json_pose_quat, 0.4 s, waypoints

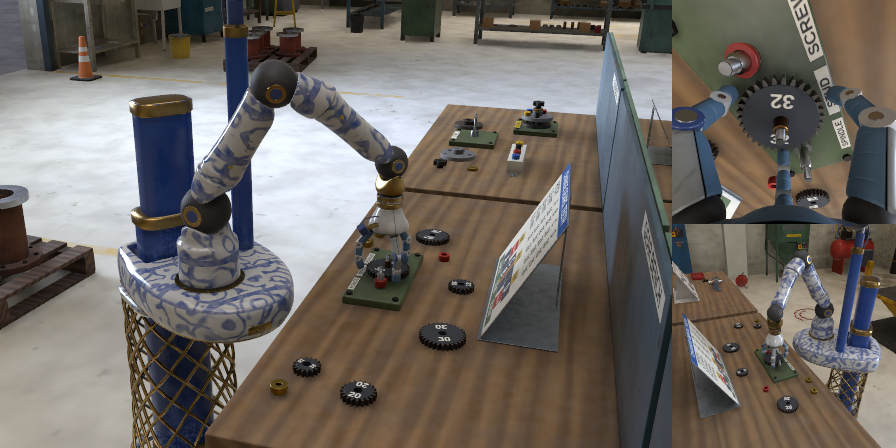R 266 355 900, 0 -1 -100, -95 31 -1, 109, tips 0 -65 147, 53 30 147, -55 31 147. Base. Camera 1531 -663 1648, -77 53 -37, 56 83 1
{"arm": {"position": [0.266, 0.355, 0.900], "rotation": [0.002, 0.585, -0.811, 0.006], "gripper": 0.109, "thumb": [0.000, -0.065, 0.147], "index": [0.053, 0.030, 0.147], "middle": [-0.055, 0.031, 0.147]}, "base": [0.000, 0.000, 0.000]}

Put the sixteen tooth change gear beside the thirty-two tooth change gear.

{"arm": {"position": [0.267, 0.353, 0.934], "rotation": [0.000, 0.582, -0.813, 0.003], "gripper": 0.105, "thumb": [0.000, -0.056, 0.147], "index": [0.052, 0.030, 0.147], "middle": [-0.052, 0.030, 0.147]}}
